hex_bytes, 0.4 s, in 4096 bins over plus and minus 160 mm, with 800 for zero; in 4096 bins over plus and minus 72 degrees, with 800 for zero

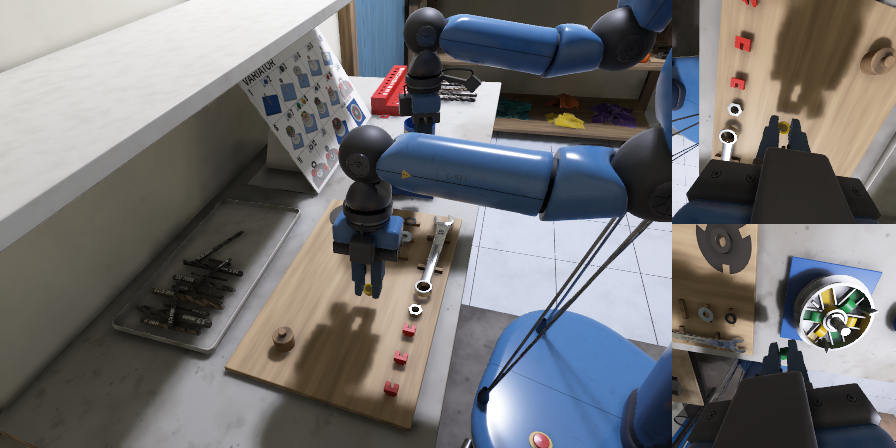R 138 429 759, 1 100 -7, 2 7 100, 13. L 7 493 453, -4 99 -12, -96 0 29, 17. Base. Camera 544, -6 62 78, 100 9 0

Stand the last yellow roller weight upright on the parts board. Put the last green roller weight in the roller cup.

7CFB9A6B08407F270AE383508547677FF5F37FDDCD800800800
